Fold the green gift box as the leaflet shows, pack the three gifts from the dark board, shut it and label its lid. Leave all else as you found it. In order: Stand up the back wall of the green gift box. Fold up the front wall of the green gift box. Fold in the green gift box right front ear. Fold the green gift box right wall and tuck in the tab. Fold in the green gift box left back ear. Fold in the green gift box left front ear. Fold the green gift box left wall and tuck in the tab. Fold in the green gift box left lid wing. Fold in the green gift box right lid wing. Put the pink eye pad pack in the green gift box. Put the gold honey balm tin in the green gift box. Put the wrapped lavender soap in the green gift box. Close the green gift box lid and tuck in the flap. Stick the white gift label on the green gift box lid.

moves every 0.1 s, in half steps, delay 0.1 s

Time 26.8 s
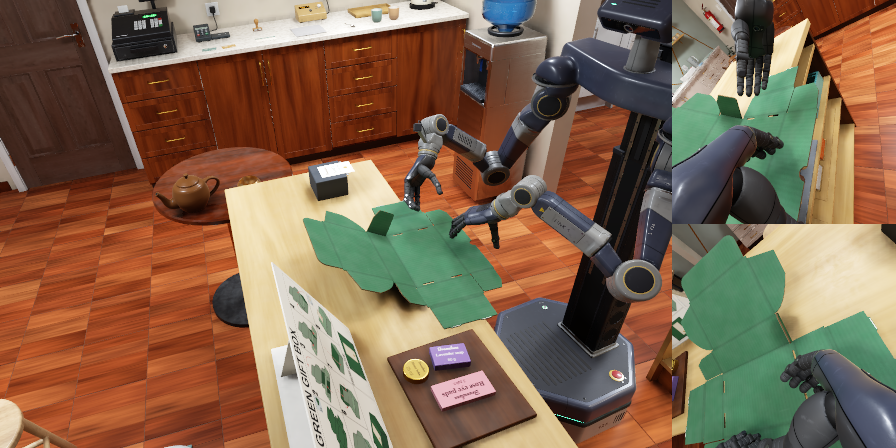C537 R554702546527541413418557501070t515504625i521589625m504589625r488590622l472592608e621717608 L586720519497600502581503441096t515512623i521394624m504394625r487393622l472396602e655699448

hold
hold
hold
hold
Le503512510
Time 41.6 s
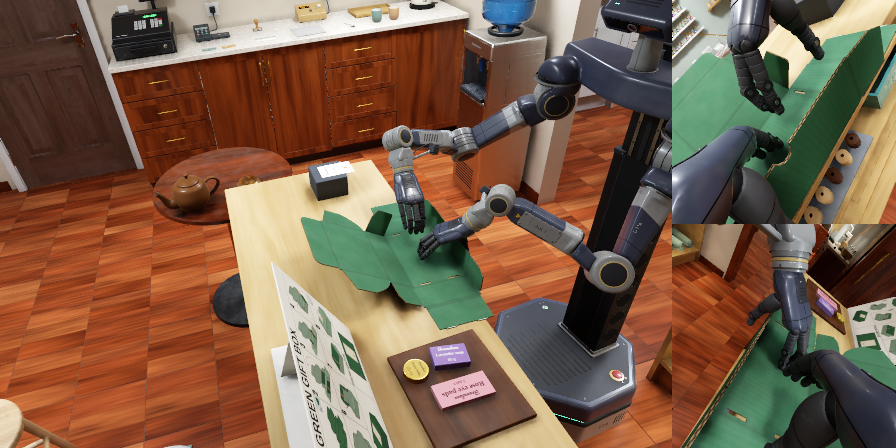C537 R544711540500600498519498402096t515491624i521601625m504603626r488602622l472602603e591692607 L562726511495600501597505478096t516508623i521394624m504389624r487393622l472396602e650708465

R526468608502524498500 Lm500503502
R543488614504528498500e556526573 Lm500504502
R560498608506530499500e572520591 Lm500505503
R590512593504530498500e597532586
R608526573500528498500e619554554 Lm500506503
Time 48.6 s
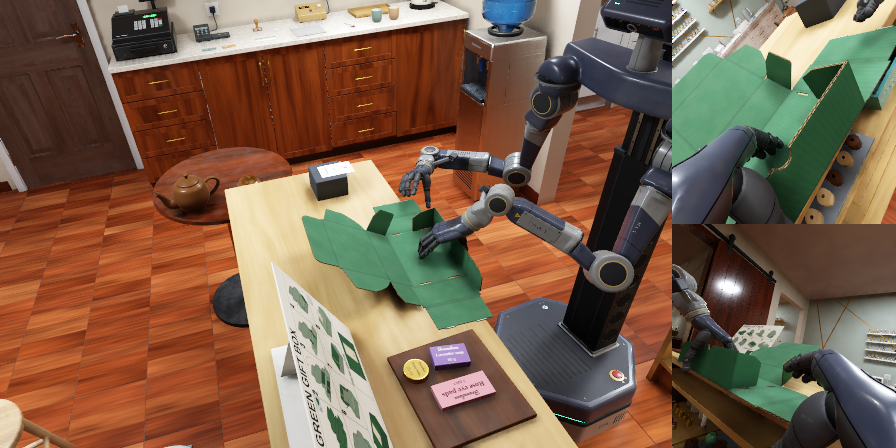C537 R553725578493551414446425460096t515488623i521606624m504607625r488607622l473604603e641722611 L562726511494600501597506478096t516508623i521394624m504395625r487393622l472396602e650708465

R440504481 Lm499513503
R446492482498502498500 Lm499512503
R455476485499504492500
R471458491496510481500 Lm500512503
R480444496493514475500 Lm500511503
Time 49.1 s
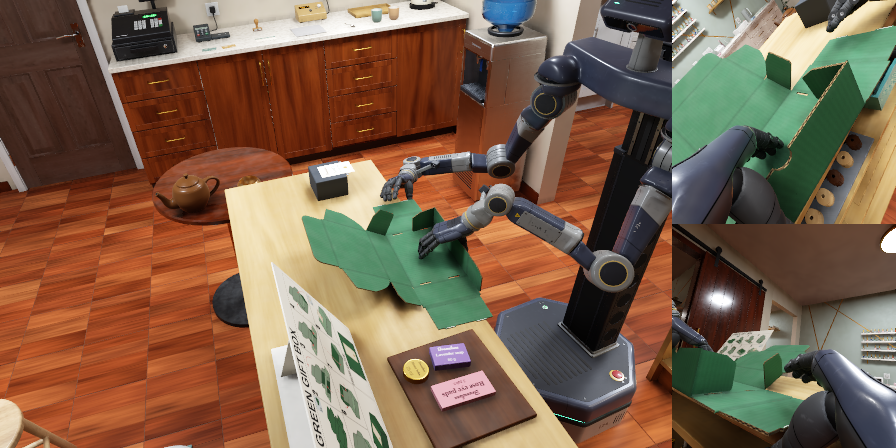C537 R538724574494544411442426467096t515488623i521606624m504607625r488607622l473604603e628717617 L561726511494600501597506478096t516508623i521394624m504395625r487393622l472396602e650707465

R485440494495514473500
R485442488497512475500t501501500
R486448482499510478500e503498510
R484460480499508476500e496494516 Lm499511502
R476478483496508465500
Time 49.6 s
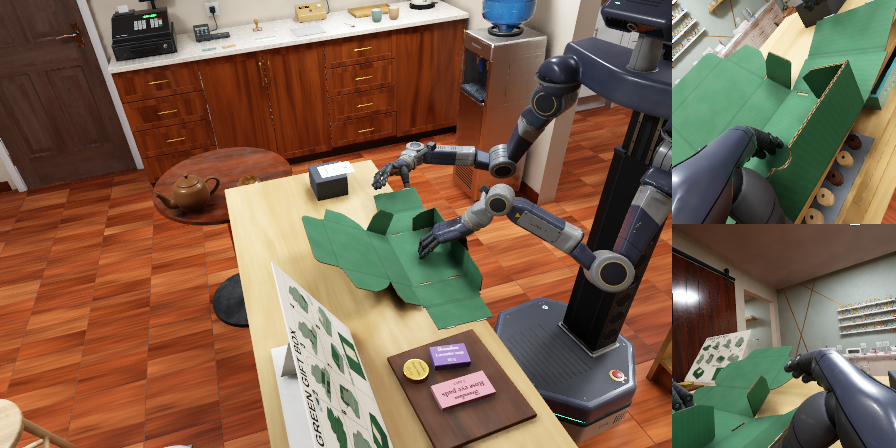C537 R533709572494542409423440477096t515488623i521606624m504607625r488607622l473604603e630716619 L562726511494600501597506478096t516508623i521394624m504395626r487393622l472396602e650708465

R468492484491508455500
R462500483492508451500 Lm500510502
R456506481494504451500
R451516474498500449500
R447522470502498450500t502502500
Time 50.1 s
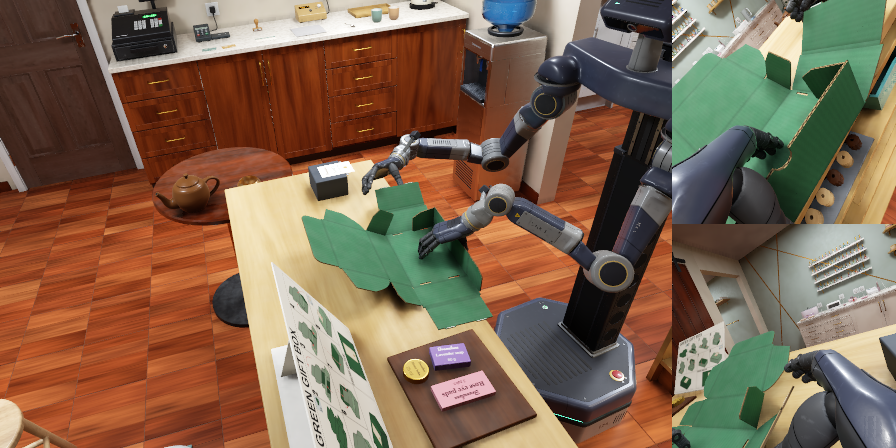C537 R523708567507536407404477484096t514487622i521606624m504607625r488607622l473604603e619709623 L562726511494600501597506478096t516508623i521394624m504394625r487393622l472396602e650708465

R445524468504496452500t502503500e419442505 Lm499509503
R444520463505492456500e410432492
R446514462508488465500t502504501
R455510453509486475500t503503501
R477504441506486487500
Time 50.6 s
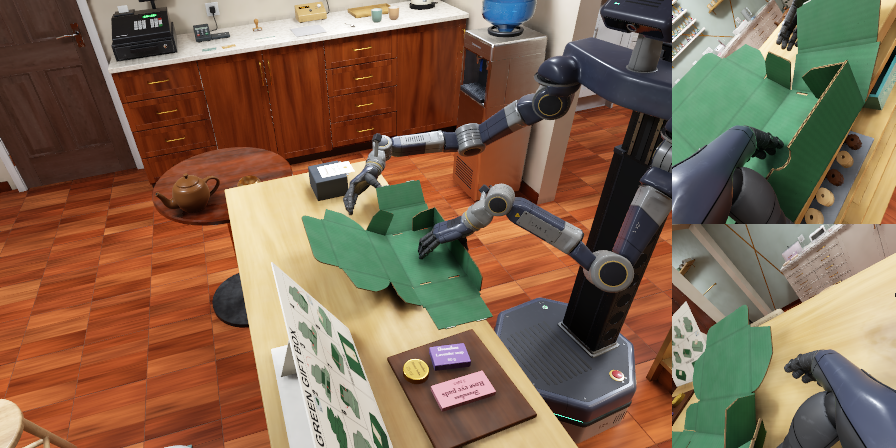C537 R509713559529533410404517476096t514490622i521606624m504607625r488607622l473604603e595691618 L562726511494600501597506478096t516508623i521394624m504394625r487393622l472396602e650708465

R495500435503484494500
R507500440504484500500 Lm500508502
R514498447504484504500
R525498455503482508500
R535500462503482512500
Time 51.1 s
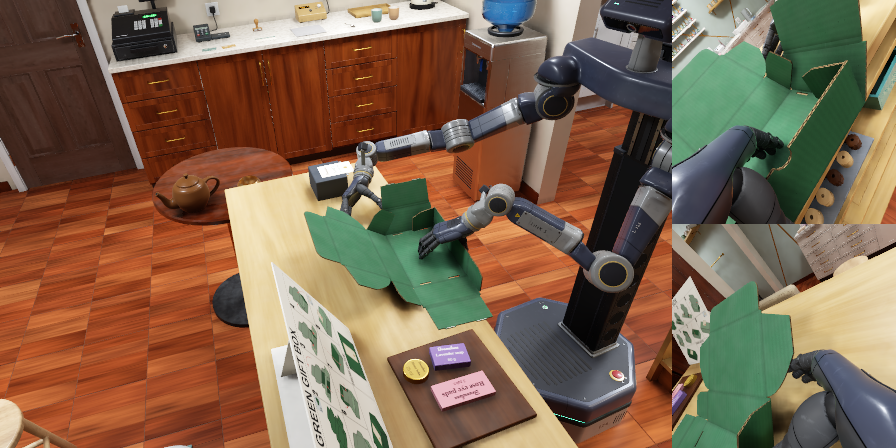C537 R509713545542534416409521463096t516491623i521606624m504607625r488607622l473604603e588686609 L562726511494600501597506478096t516508623i521394624m504394625r487393622l472396602e650708465

R544502471501484512500 Lm500508503
R548502485499486512500e524526523
R551502498499490510500e529528531 Lm500507503
R552504504497492506500t501500500
R552502506t500500501
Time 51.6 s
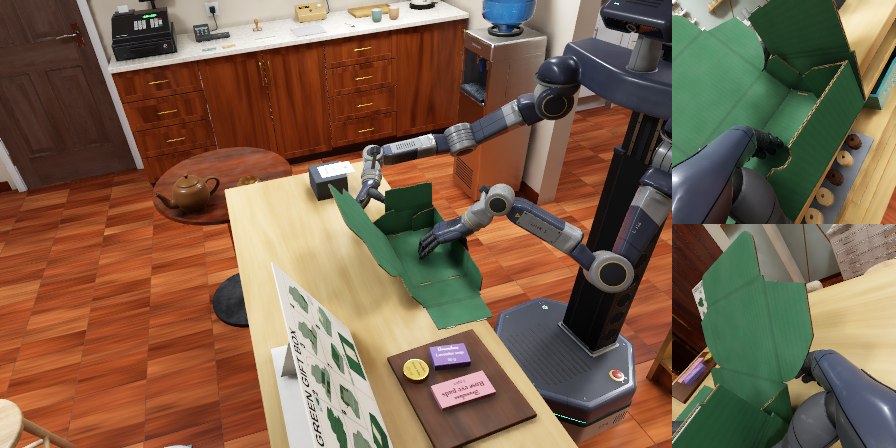C537 R521714539550539423414511450096t517492623i521606624m504607625r488607622l473604603e592692612 L562726511494600501597506478096t516508623i521394624m504394625r487393622l472396602e650708465

R548502505498498500500t500500501i500498500
R540500503498498500500t500501500i500497501
R530500499t501501500i500495502 Lm499507502
R518502498498500500500i500491503
hold
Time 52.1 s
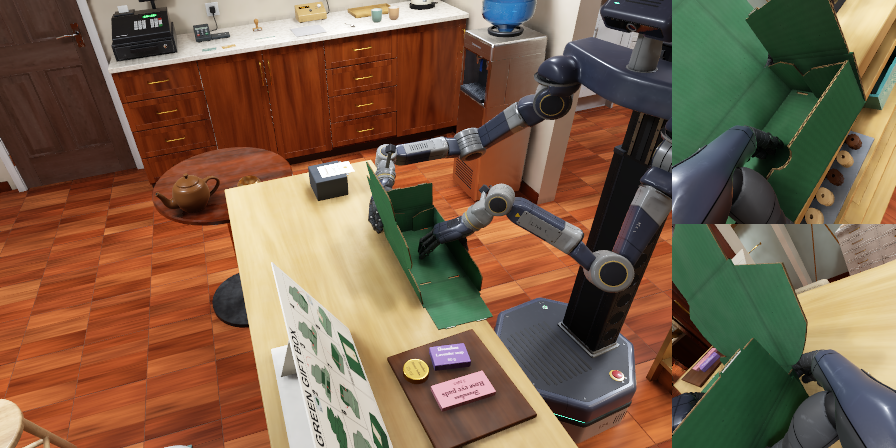C537 R532714541551538423415509448096t515493623i521605624m504607625r488607622l473604603e602700618 L562726511494600501597506478096t516508623i521394624m504394625r487393622l472396602e650708466

Ri499492502
Lm499506503
R500500498i499493501
hold
Ri499494501
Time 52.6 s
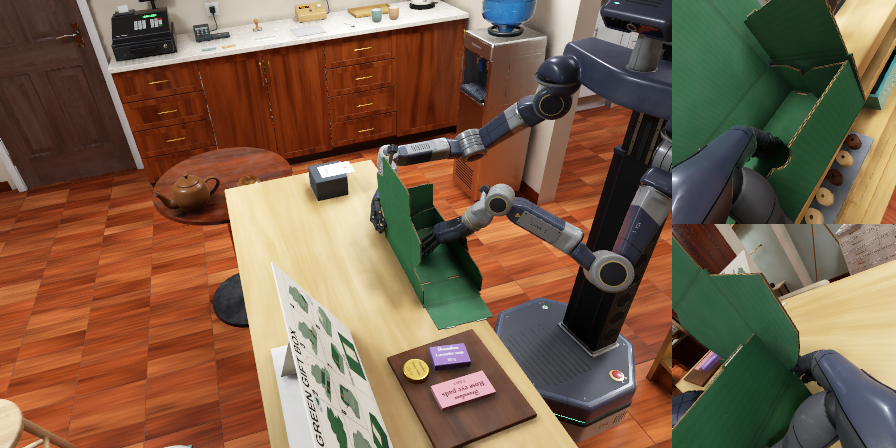C537 R533714541551537423415509448095t515492624i521599626m504607625r488607622l473604603e602700618 L562726511494600501597506478096t516508623i521394624m504394625r487393622l472396602e650708465

Ri499494501
Ri499494502
Ri500493502
Ri500493502
hold
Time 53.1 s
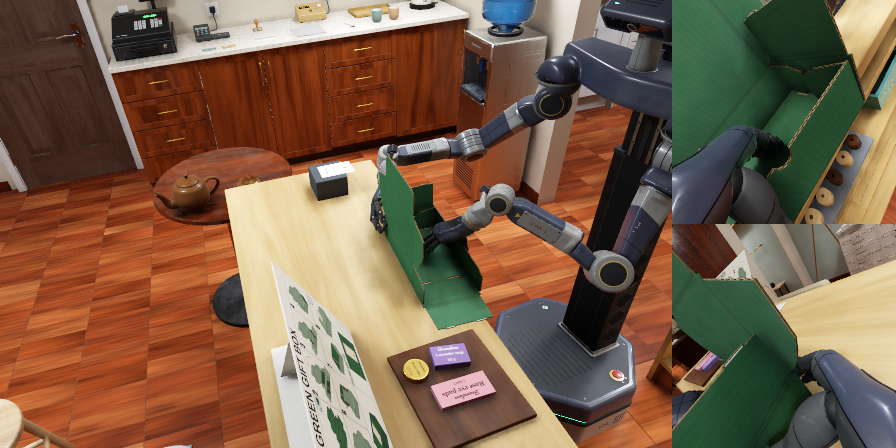C537 R533714541551537423415509448095t515493624i521598626m504607625r488607622l473604603e602700618 L562726511494600501597506478096t516508623i521394624m504394625r487393622l472396602e650708465

Lm500506502
Ri499495501
R502502498 Lm500505502
Ri499496500
Ri500497500
Ri500497500 Lm499505502
Rt502499500i500496501
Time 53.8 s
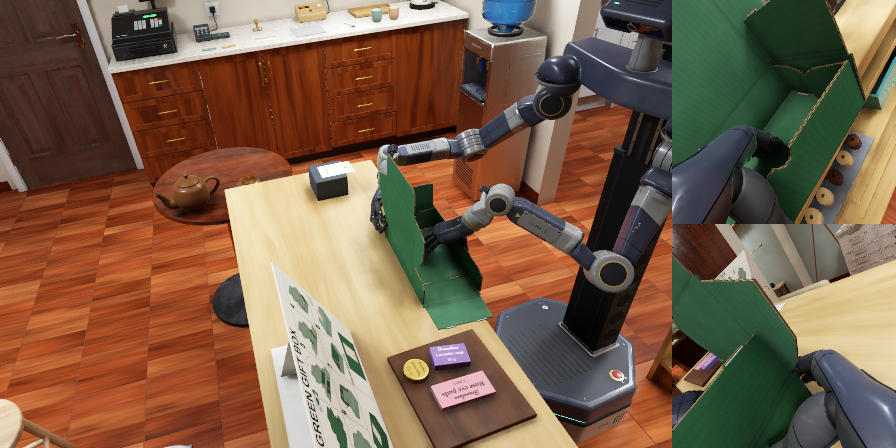C537 R533714541551537423415509448095t516492623i521599626m504607625r488607622l473604603e602700618 L562726511494600501597506478096t516508623i521394624m504394625r487393622l472396602e650708466

Ri499497501
Ri499496501
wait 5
R502490498503502490500i500495501
R504478496504504484500
R503470490500504482500t502501500
R504468482494504483500
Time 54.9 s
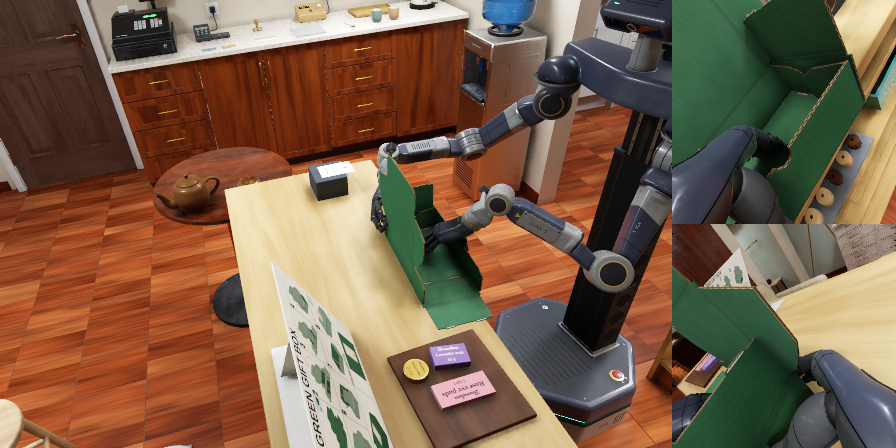C537 R533711541553535422415516450096t515491623i520599626m504607625r488607622l473604603e602699618 L562726511494600501597506478096t516508623i521394624m504394625r487393622l472396602e650708465

R506482468490504483500t502501500e499502494
R509500459486504484500e502510486 Lm500504503
R511516459489502489500t504501500i501495501
R512528465493498493500t506502500
R509530473i500495501
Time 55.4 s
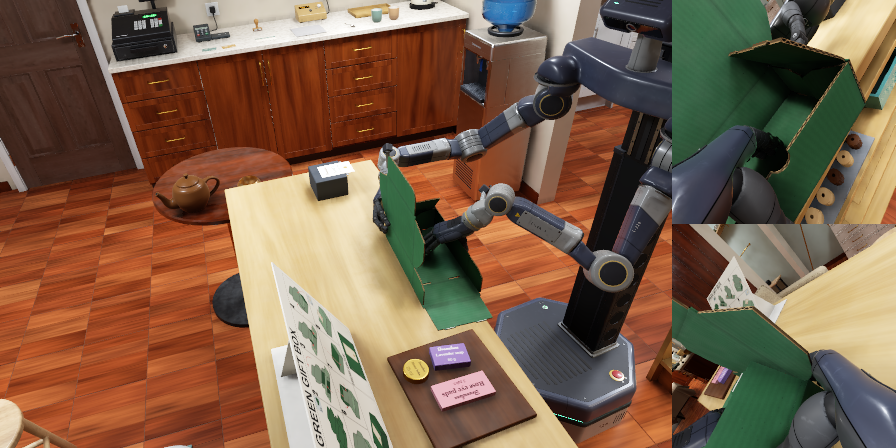C537 R534709535554521418416521450096t514489622i521597626m504607625r488607622l473604603e601700616 L562726511494600500597506478096t516508623i521394624m503395626r487393622l472396602e650708465

R506526485 Lm501503502
R505518493t496503501 Lm501503502
Rt494503501l499501500
Rt492504501i498494501 Lm501502502
Rt491504500
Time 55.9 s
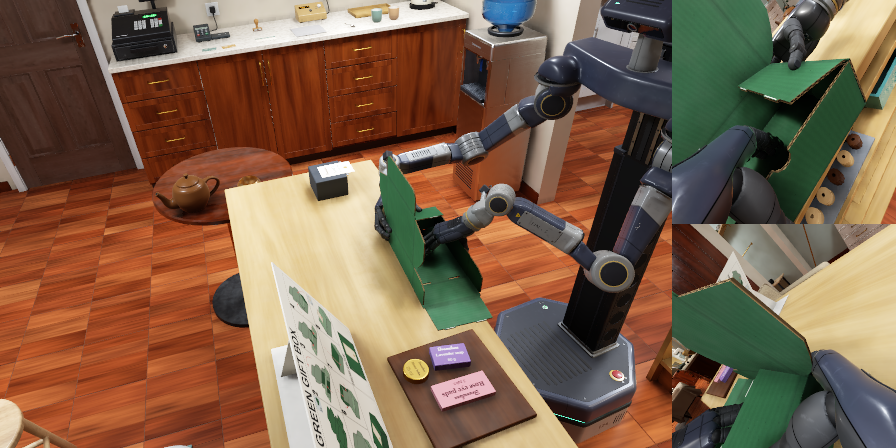C537 R535712532555519419417521449096t522488622i522598626m504607625r488607622l473604602e601701614 L562726511494600500597506478096t516508623i521394624m503394626r487393622l472396602e650708465

Rt490504500
R503510494t490504500i497494501 Lm501502501
Rt490504500
Rt490504500
Rt490504500i498493501
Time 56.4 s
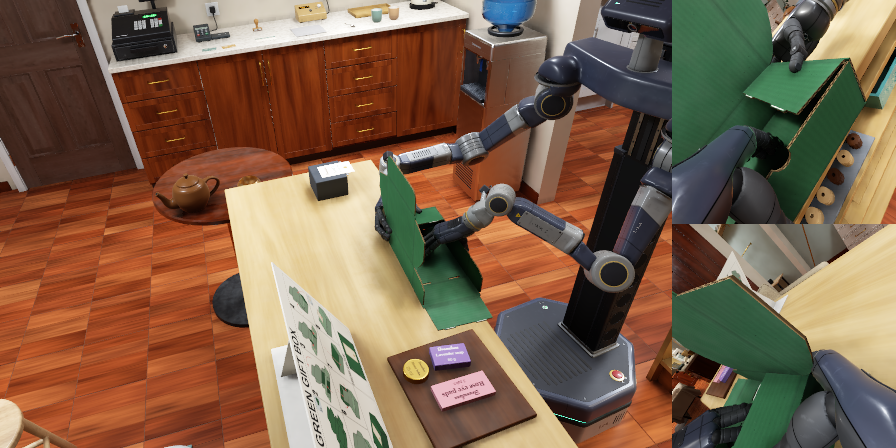C537 R535712532555519418417522449096t518489622i521598626m504607625r488607622l472605602e602702614 L562726511494600500597506478096t516508623i521394624m504394625r487393622l472396602e650708465

hold
hold
Rt491504500i498492502 Lm501502502
hold
Ri498493501
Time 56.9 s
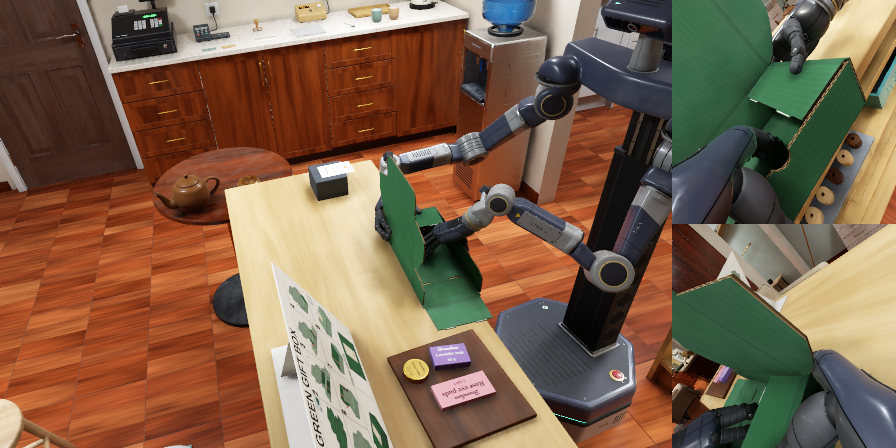C537 R535712532555519418417522449096t516490622i521598626m504607625r488607622l472605602e602702614 L562726511494600500597506478096t516508623i521394624m504394625r487393622l472396602e650708465

Rt491503500i499494501
hold
Lm501502503
R502508498t491504500i499495501
hold
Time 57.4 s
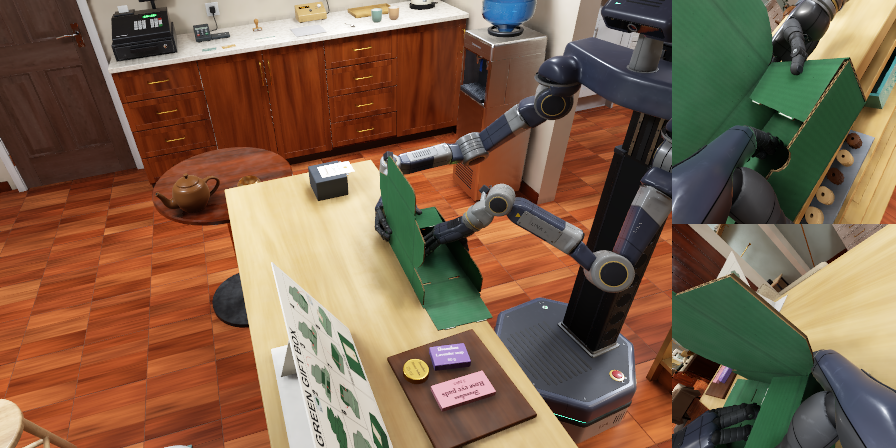C537 R535712532555519418417522449096t515489622i520598626m504607625r488607622l472605602e602702614 L562726511494600500597506478096t516508623i521394624m504394625r487393622l472396602e650708466

Rl500499501
hold
hold
Rt492503500i499495501
hold
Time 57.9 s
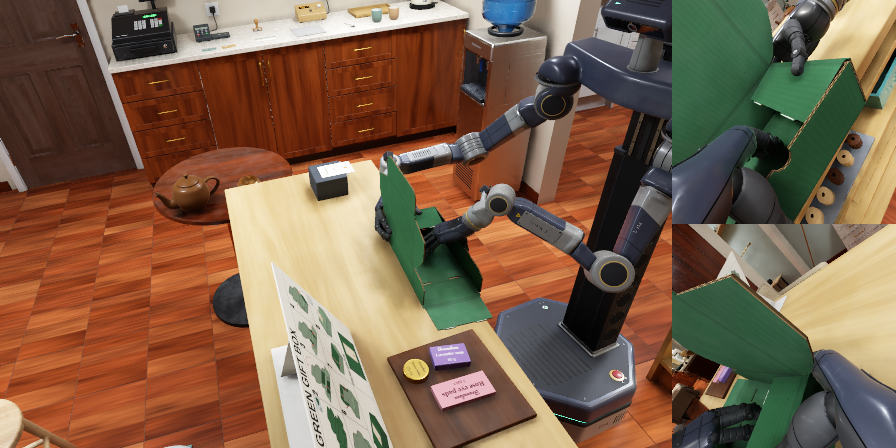C537 R535712532555519418417522449096t515490622i520598626m504607625r488607622l472605602e602702614 L562726511494600500597506478096t516508623i521394624m504394626r487393622l472396602e650708465

Lm501502501
Rt493504500i499496501 Lm501501501
hold
hold
hold
Ri500497500
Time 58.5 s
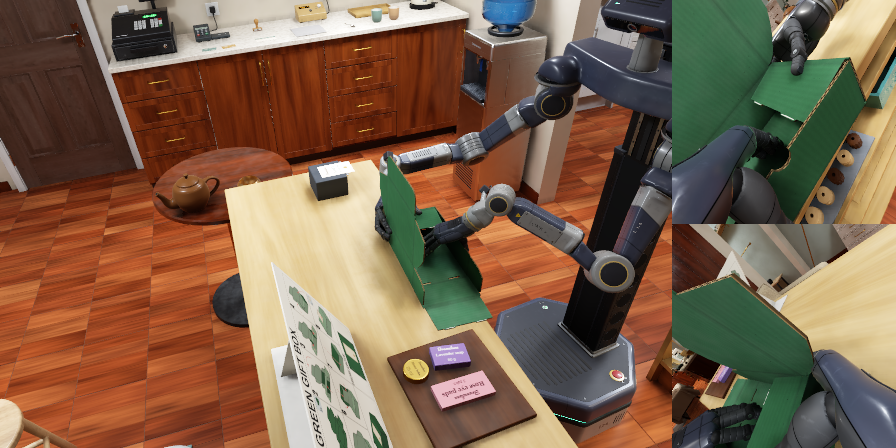C537 R535712532555519418417522449096t515490622i520599626m504607625r488607622l472604602e602702614 L562726511494600500597506479096t516508623i521394624m504394625r487393622l472396602e650708466

hold
hold
Ri499496501
Ri499497501
Ri499496501
hold
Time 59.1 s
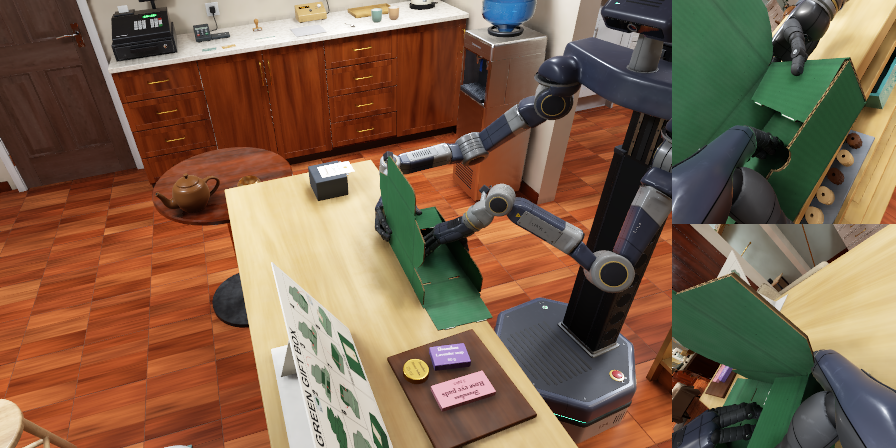C537 R535712532555519419417522449096t515490622i521599626m504607625r488607622l472604602e602702614 L562726511494600500597506478096t516508623i521394624m504394625r487393622l472396602e650708465

Rt494503500
hold
Ri500495501
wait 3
Ri499495501
Rl499500500
hold
Ri499494501 Lm501501502
hold
hold
Ri499494501 L504504498501504494500
Ri499493501 L505480494502510502500e500492486
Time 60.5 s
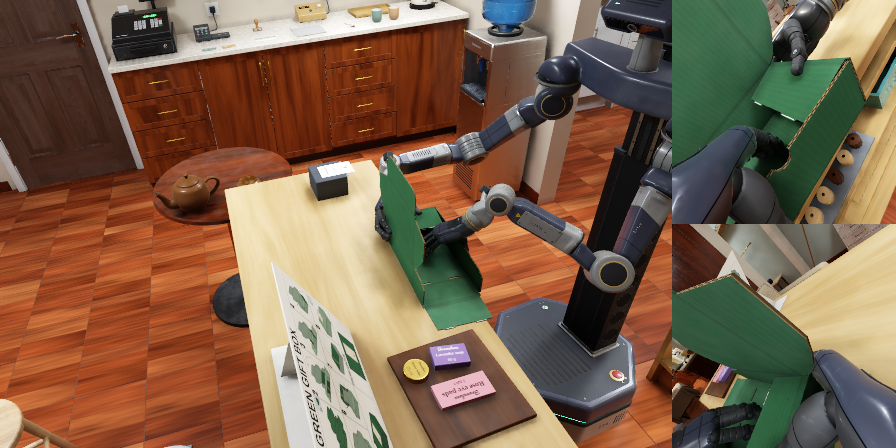C537 R535712532555519419417522449096t515490622i521598626m504607625r488607622l472605602e602702614 L562726511494600501597506478096t516508623i521394624m504393626r487393622l472396602e651708465

Rl500499500 L503454492505518513500
Ri499495501 L503436490509524523500t499500500m499500499
Ri499495501 L508444497511536525500t499502501
Rl499502499 L510460503510546521500t499504501
Rl499502499 L511476511509550513500m500499499
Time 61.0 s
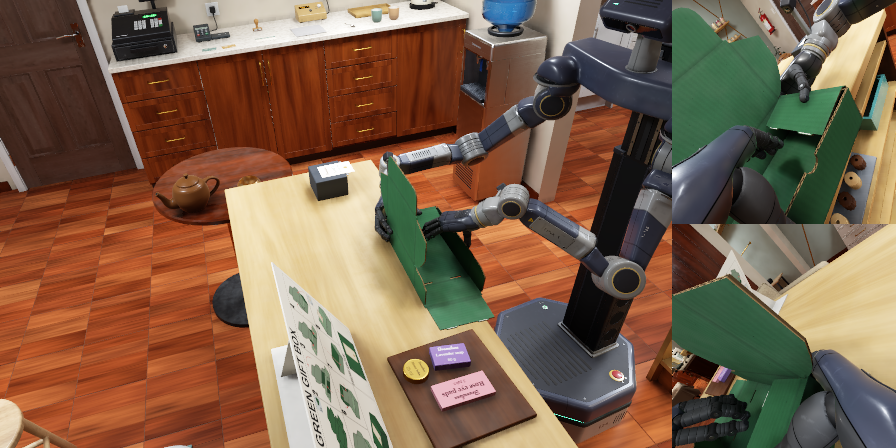C537 R535712532555519419417522449096t516490622i521596626m504607625r488607622l473602604e602702614 L563713510478597512584525453096t515511623i521394624m504394626r487393622l472396602e655708460

Rl499503498 L512484521505552507500t500501500
L509490541500552500500
L506500555496550496500
Rl501500500 L501510540495534493500
Rl501499501 L500514516493514493500
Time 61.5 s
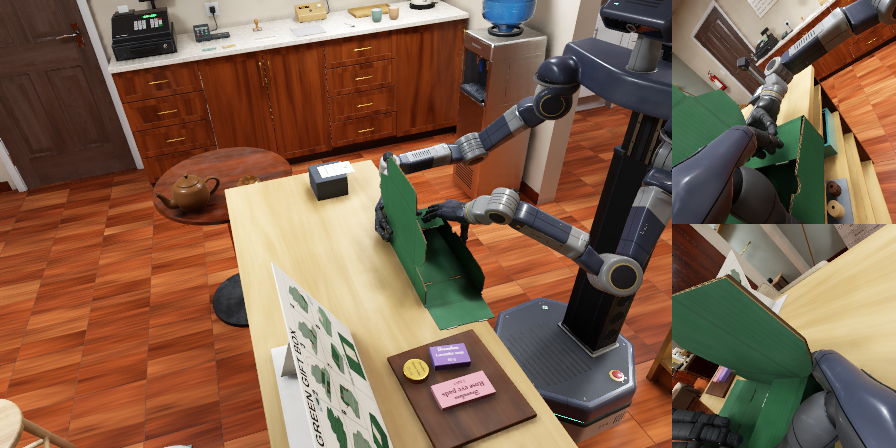C537 R535713532555519419417522449096t516490622i521596626m504607625r488607622l472605602e602702614 L565712520485597520557525421096t516513623i521394624m504393625r487393622l472396602e648702458

L502510502
Rl499500500 Lt499499500
Ri499497501
Rl500501500 L502502500t499499500
Lm500501501
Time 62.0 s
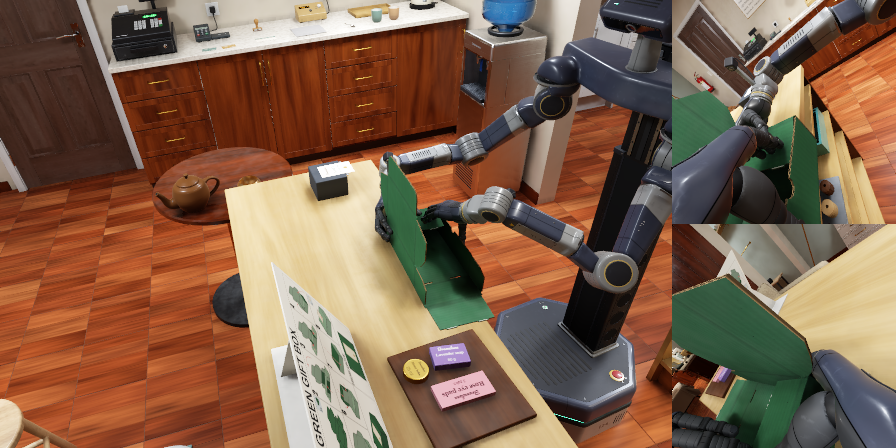C537 R535713532555519419417522449095t515491622i520596627m504607625r488607622l472603603e602702614 L565713521487597518556523420096t515513623i521394624m504393625r487393622l472396602e647701459

Rt495502500 Lm500502501
Ri500498500
Ri500499500
hold
Ri499500500 Lt499499500
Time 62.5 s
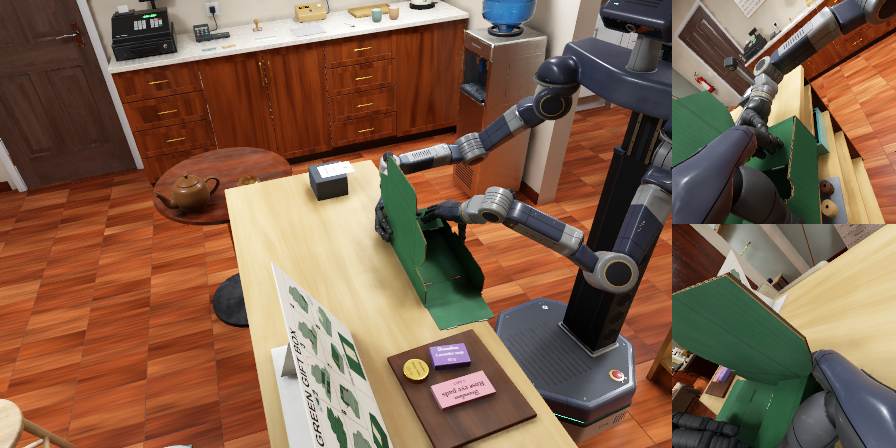C537 R535713532555519419417522449096t515491623i521597626m504607625r488607622l472605602e602702614 L565713521487597518556523420096t515513623i521394624m504393625r487393622l472396602e647701459

hold
Rt496502500 Lm500502500
Ri500499500 Lt498500500
Ri500499500 Lt498501499
Lt498503499
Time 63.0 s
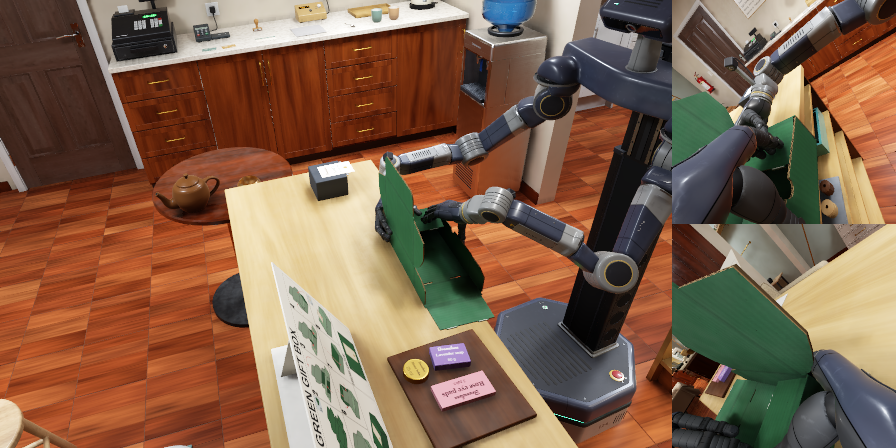C537 R535713532555519419417522449096t515491623i521599626m504607625r488607622l472605602e602702614 L565713521487597518556523420096t515513622i521394624m504394625r487393622l472396602e647701459

Lt498503498
Lt498503498
Lt499502499m501501500
Ri499497501
Ri499496501 Lt499499500
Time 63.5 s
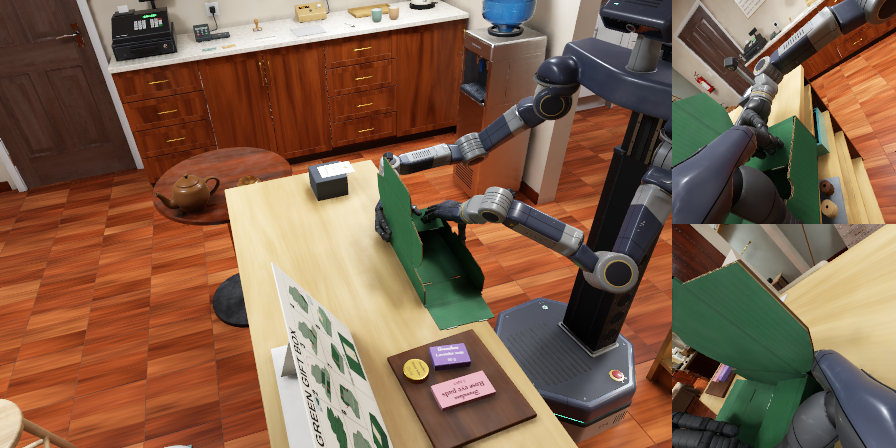C537 R535713532555519419417522449096t515491623i521600626m504607625r488607622l472605602e602702614 L565713521487597518556523420096t514517620i521394624m504394625r487393622l472396602e647701459

Lt499499500
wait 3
Rt496502500 Lm499500500
hold
hold
Ri500496500
R502502500 Lt500499500
R502490504496500502500i500496501 L502502502
R499478510496500504500 L502504504498500500500
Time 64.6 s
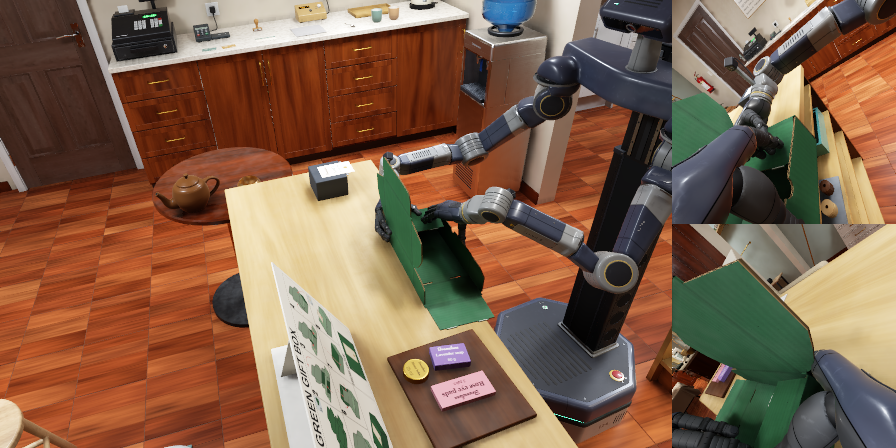C537 R535713532555519419417522449096t515491622i521599625m504607625r488607622l472605602e602702614 L565713521487597518556523420096t515517620i521394624m504394625r487393622l472396602e647701459

R495476526501498508500t498501501i500494502 L504506504m500500501e496494496
R491486539509496513500t501498501i500494501 L504504504498498498500m500500501
R495506540511494523500t503496501i500496501 L502504500498498498500t500498502
R501524528510494531500t503496500 L502504502t500497502
R505526511503496525500 L498510502494500495500t500497502
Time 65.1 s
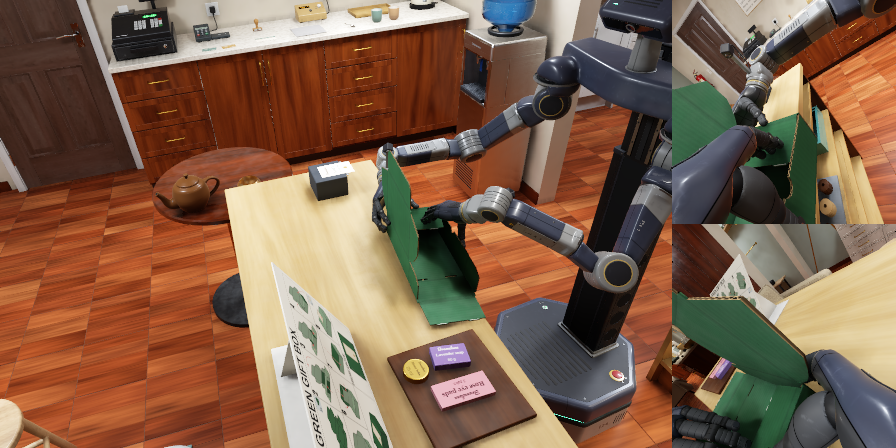C537 R534711540554530422416513447096t517489623i520595627m504607625r488607622l472605602e602700618 L565715522488598517557521421096t515515621i521394624m504393626r487393622l472396602e647701458

R509524495500498516500i501500500 L495518506489500493500
R509520491499500508500t489498499 L493522511489500493500t500499501
Rt487498499i500501499 L494520517493500495500
Rt483499500i500505499 L497512512
Rt480500500i500508498 L500506504498500498500
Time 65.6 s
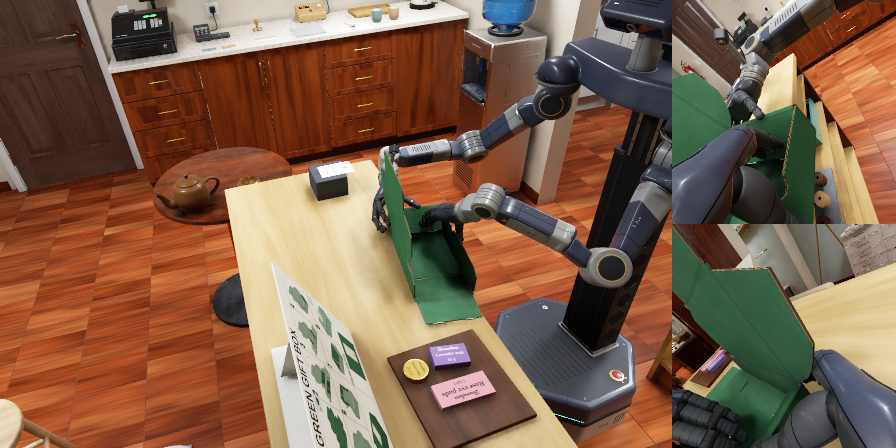C537 R534713540552535422416506447096t531487622i521595627m504607625r488607622l472605602e603701617 L564719524492599511558513419096t516513623i521395624m504394626r487393622l472396602e643699460

Rt478500500i500509498 Lt499498500m500500499
Rt476501499
Rt474502499
Rt472503499 Lt499498501i500499500
Rt471504498
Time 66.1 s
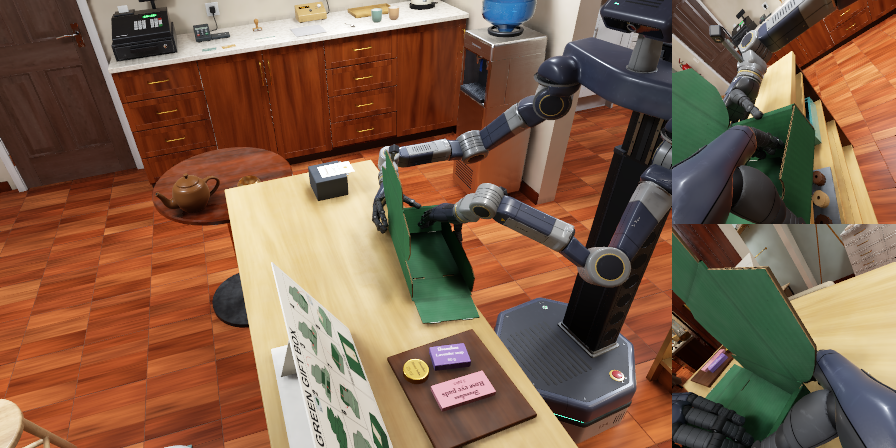C537 R534713540552535422416507447096t528485622i521606624m504607625r488607622l472605602e603701617 L564719524492599510558513419096t515512622i521394624m504394625r487393622l472396602e643698460

L500502502498502500500
R502514504500512504500 L494502497498512500500
R499514510498526502500t472504499 L489500495500524498500t500500499
R498512514498532502500t473505499e554536516 L485500492500528498500
R498508514498530502500t475505499e549530514 L485498494500528500500t499501499i502498499
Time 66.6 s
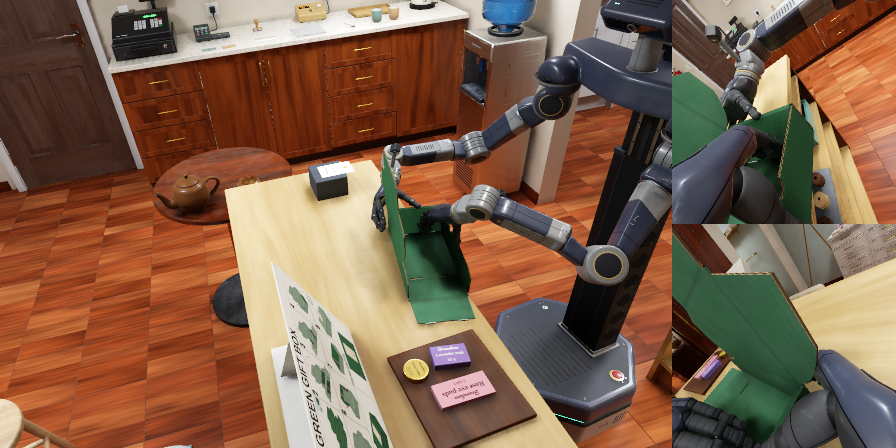C537 R533713541545534418411509455096t525485622i521606624m504607625r488607622l472605602e607704619 L562719523494599511551512415096t515511623i520395624m504394625r487393622l472396602e641696460

R498506504498514504500t474506499 L490498499500520500500t499501499
R495506493497494506500t475507499 L494498503t499500500
R488508484497480506500t476508499 L497500506498492500500i503495498
R484510482500472504500t477510500 L501502510498478500500t498500501i503494498
R486510482499470506500t478511500 L503502510500474500500t499500501i502493498
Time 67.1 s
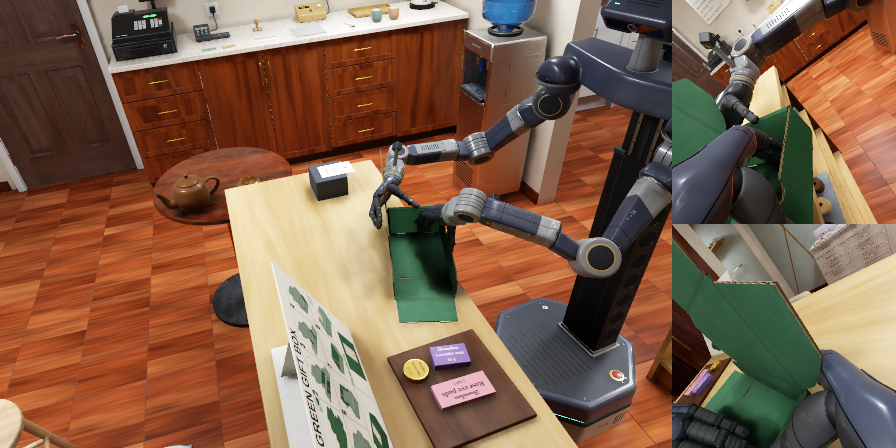C537 R531711541544532416410511457096t518483621i521606624m504607625r488607622l472605602e604701618 L560719523494599511543512411096t515511623i521398625m504394625r487393622l472396602e638694462

R490510485499476506500t479513501 L503500508500480500500t500501500
R495510489499486506500t479514501 L503500506500488500500i500494498
R499510494t480515501
R500510498497498506500t480516501
Rt480518502 Li500497499
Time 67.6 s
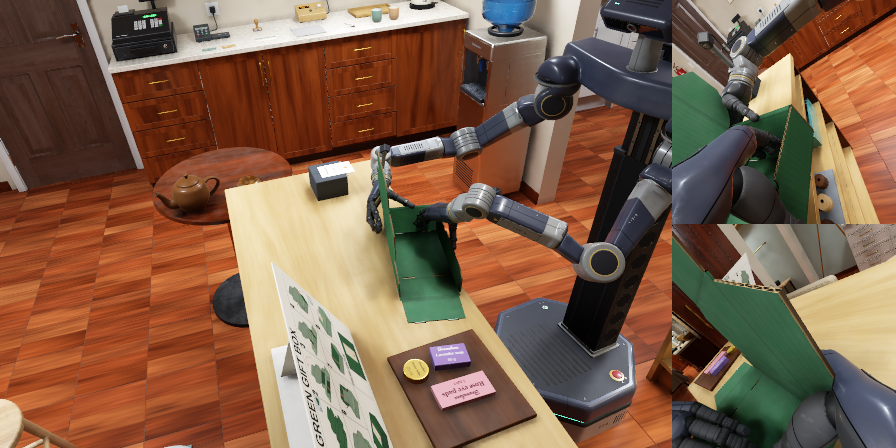C537 R530711539556532423418511445096t517482621i521606624m504607625r488607622l472605602e597696614 L560719525493599511555513417096t515512623i522393624m504394625r487393622l472396602e640696461

R498512498t480518502
Rt481519502 Li500498499
Rt481519502
R502508500498504502500
R502508504496510498500t486508499 Li500501500
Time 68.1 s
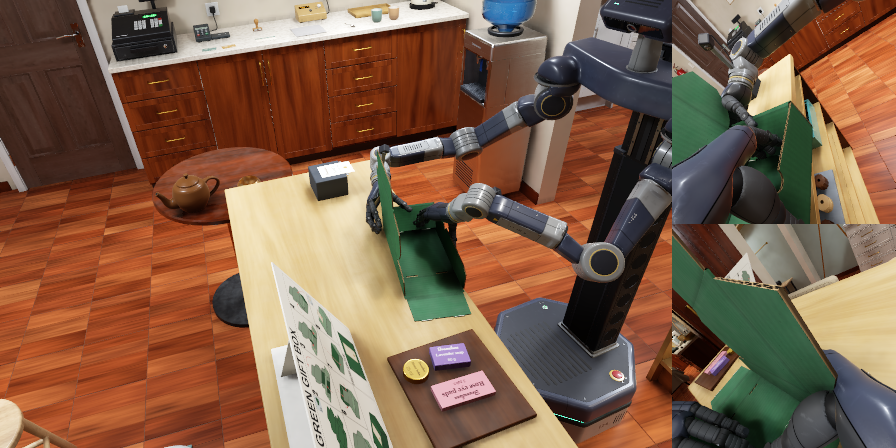C537 R529711539556532423417510445096t513495625i521606624m504607625r488607622l472605602e597697614 L560719525493599511554513417096t515513623i521391623m504394625r487393622l472396602e640696462

R499508508494514495500t487506499 L499502508498500498500
R499506512495516493500t488504499 L498506518496498498500i500502501
R499506512495516491500t489502498 L495512524494494497500i500502501
R499504510495514493500t490501498 L493518525494492497500
R501504506496508498500t492499498 L493518525494492495500
